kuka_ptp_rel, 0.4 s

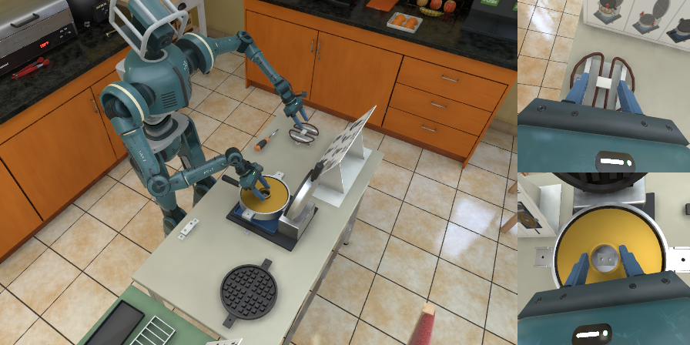R joints 37 16 -51 93 15 -75 -140, 557 -48 122, 59 14 -79, 21 -98 -1, 54. L joints 13 76 -42 96 49 -30 -147, 476 473 83, 62 3 -79, 1 -100 -3, 52. Torso joints 487. Base. Camera 1060 -941 1358, -35 58 -74, 86 52 1

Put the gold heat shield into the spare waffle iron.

R: PTP_REL {A1 -1.54, A2 -0.05, A3 -1.14, A4 -2.90, A5 -1.40, A6 4.04, A7 0.56}
R: GRIP(44.7)
